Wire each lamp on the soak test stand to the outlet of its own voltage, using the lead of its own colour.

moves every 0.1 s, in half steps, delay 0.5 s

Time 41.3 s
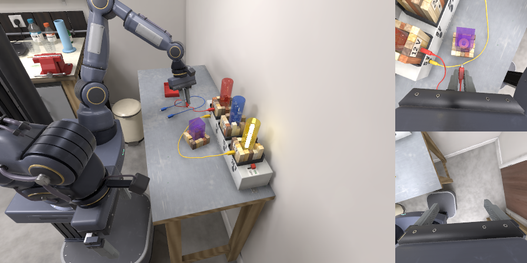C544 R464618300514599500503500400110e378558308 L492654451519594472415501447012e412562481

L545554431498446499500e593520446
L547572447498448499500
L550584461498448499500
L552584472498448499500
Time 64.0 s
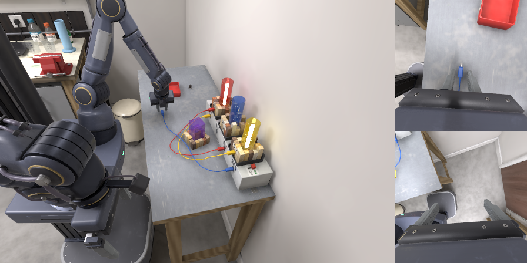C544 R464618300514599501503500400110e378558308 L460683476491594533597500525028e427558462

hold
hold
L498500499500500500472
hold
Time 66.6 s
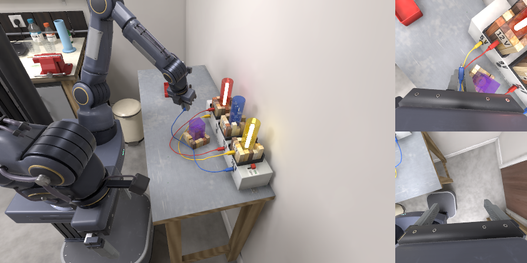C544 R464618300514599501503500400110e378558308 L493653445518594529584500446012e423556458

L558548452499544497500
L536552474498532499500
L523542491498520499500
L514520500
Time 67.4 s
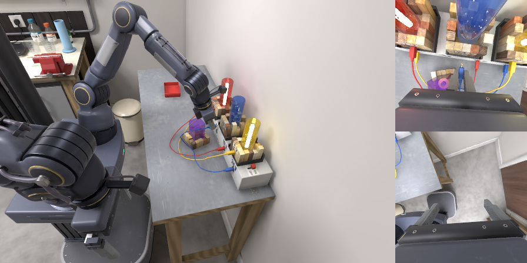C544 R464618300514599501503500400110e378558308 L521660420532594509528500404012e444566452

hold
hold
hold
hold
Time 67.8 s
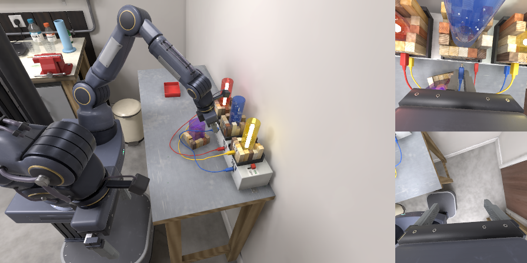C544 R464618300514599501503500400110e377558308 L523662420533594508524500403012e447568452

L502500504
L506500506503502499500
L508500505
L508498503500500500500
L508498503
L507498504
L507498504
L509498504
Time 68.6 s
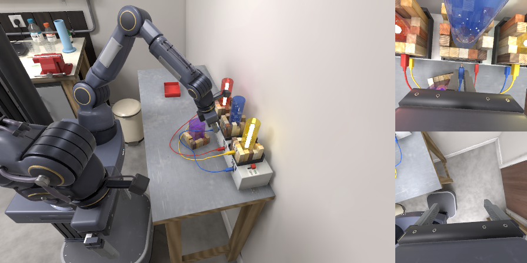C544 R464618300514599501503500400110e378558308 L524662421533594508524500403012e447568452

L514496504
L514496504
L517496507
L519496508
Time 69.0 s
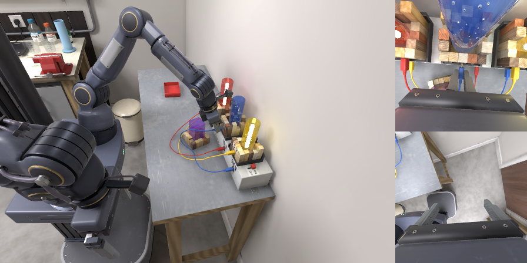C544 R464618300514599501503500400110e378558308 L526662421533594508524500403012e448569452

L517498507
hold
hold
hold
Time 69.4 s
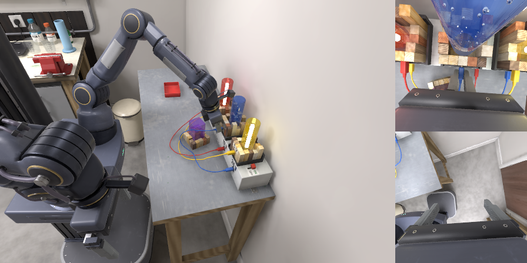C544 R463618300514599501503500400110e378558308 L528663421532594509524501403012e450570452

L503496502
L494498501
L493496500
hold
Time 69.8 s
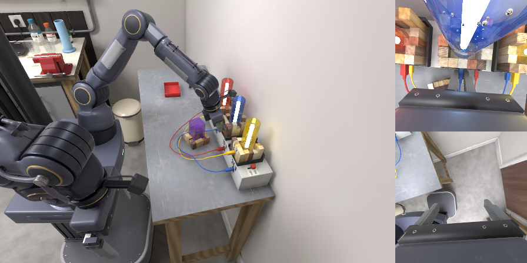C544 R463618300514599501503500400110e378558308 L529663422531595508524501403012e451571452

hold
hold
L497496501
L497496501500500500516
hold
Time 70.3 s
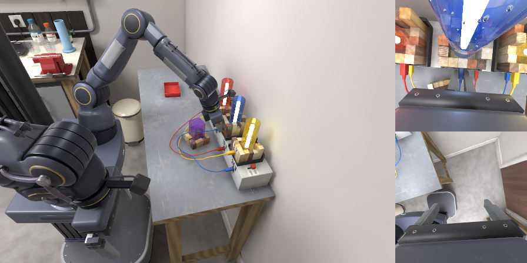C544 R464618300514599501503500400110e378558308 L529663422533594508524500403012e450570452

hold
hold
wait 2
L497498501
L494482501
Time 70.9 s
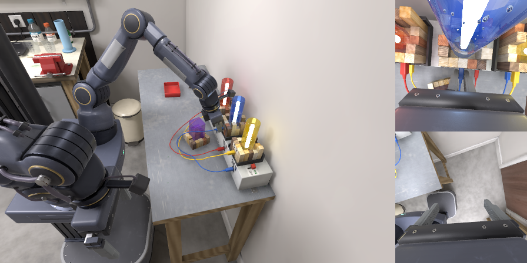C544 R464618300514599501503500400110e377558308 L528663422533594508524501403012e450570452

L487462498
L463444490498500503500
L439436487496500509500
L426434482497500512500
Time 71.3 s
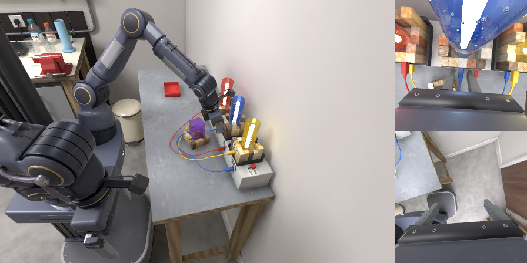C544 R464618300514599501503500400110e377558308 L528662421533594508524501403028e449570452

L424442481497500512500
L427448483498500511500
L433452485498500511500
L447462489497500508500
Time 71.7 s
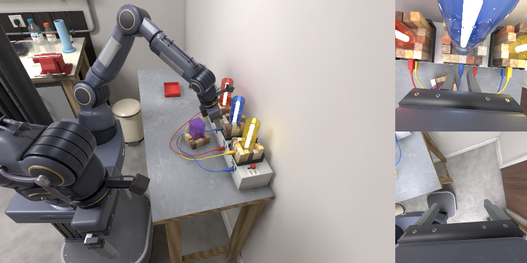C544 R464618300514599501503500400110e377558308 L525655421532594508524500403028e445566453

L465476491
L479486496501500503500
hold
hold
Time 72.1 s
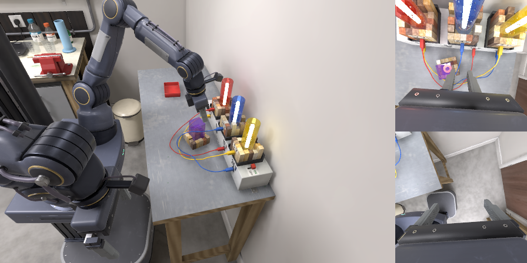C544 R464618300514599501503500400110e378558308 L509642417524597506524500403028e434560456

hold
hold
hold
hold
